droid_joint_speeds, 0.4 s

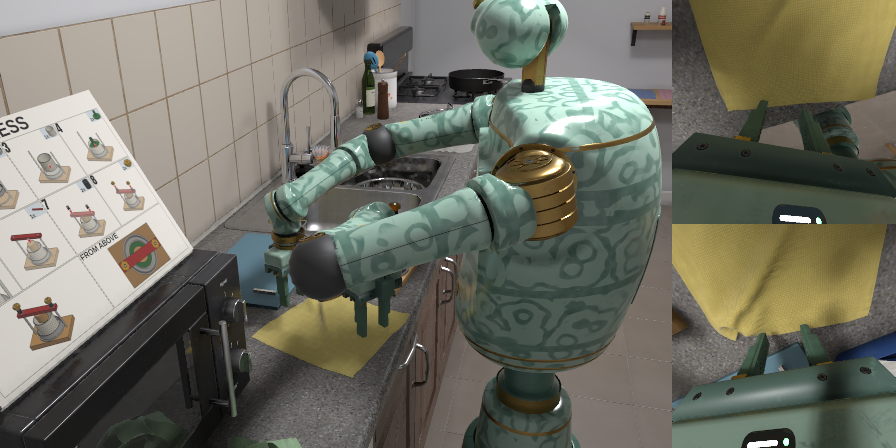R joints 78 13 -94 74 106 -95 -66, 497 -51 41, 0 -1 -100, 40 92 -1, 45. L joints 80 24 -104 122 98 -97 91, 305 62 54, 1 1 -100, -63 -78 -1, 45. Torso joints 429. Base. Camera 128 1126 726, 20 -90 -39, -98 -21 -4

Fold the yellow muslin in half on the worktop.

[0.00, 0.00, 0.00, 0.00, 0.00, 0.00, 0.00, 0.59, -0.03, -0.17, -0.07, -0.08, -0.06, 0.05, 0.70, 0.59, 0.000, 0.000, 0.000, 0.000]
